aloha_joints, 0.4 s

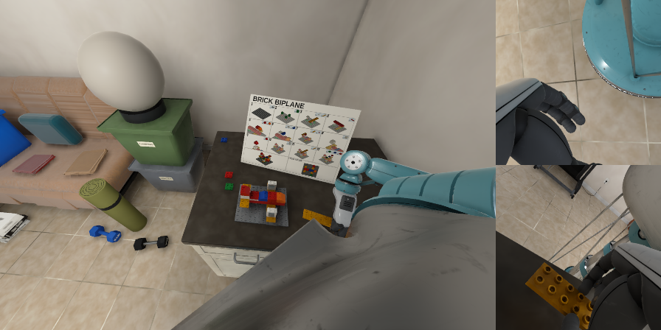R joints -53 54 32 122 90 -95 -119, 109 -397 955, 1 -1 -100, -59 81 -1, 16, tips 17 24 107, 17 66 108, 6 44 67. L joints -16 5 -3 27 0 -15 3, -75 280 553, -69 6 -72, -73 -3 69, 52, tips 15 -13 124, 21 -80 125, 4 -80 125. Torso joints 440. Base. Head -34 49. Camera 95 -44 1494, 54 -37 -75, -57 -82 0
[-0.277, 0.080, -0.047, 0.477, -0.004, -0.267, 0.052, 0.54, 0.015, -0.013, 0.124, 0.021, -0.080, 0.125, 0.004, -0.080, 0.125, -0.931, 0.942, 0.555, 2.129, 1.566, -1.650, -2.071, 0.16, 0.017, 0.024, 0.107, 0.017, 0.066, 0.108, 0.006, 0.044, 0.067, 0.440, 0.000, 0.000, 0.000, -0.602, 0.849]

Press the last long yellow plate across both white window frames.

[-0.277, 0.080, -0.047, 0.477, -0.003, -0.267, 0.052, 0.54, 0.015, -0.013, 0.124, 0.021, -0.080, 0.125, 0.004, -0.081, 0.125, -0.880, 0.898, 0.656, 2.203, 1.672, -1.624, -1.740, 0.01, 0.017, 0.034, 0.103, 0.019, 0.055, 0.104, 0.006, 0.044, 0.064, 0.440, 0.000, 0.000, 0.000, -0.602, 0.849]
